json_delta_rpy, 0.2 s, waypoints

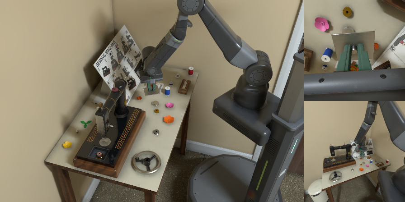R 465 262 131, 9 -11 -99, 48 87 -5, 12. Base. Camera -559 1095 1231, 58 -47 -67, -63 -77 0

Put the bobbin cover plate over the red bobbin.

{"arm": {"position": {"x": -110.7, "y": 142.3, "z": 6.9}, "rotation": {"roll": -2.7, "pitch": -1.1, "yaw": 8.7}, "grip": 0.00}, "base": {"forward": 0.4, "left": 0.2, "turn_left": 0.0}}
